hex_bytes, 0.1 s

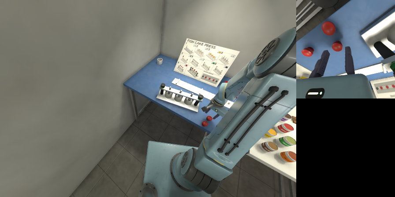R 392 566 325, -8 100 -5, -61 -1 79, 43. Camera 638, 0 79 61, 100 0 0

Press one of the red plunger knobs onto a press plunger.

7E07DF8167F58087EC67C
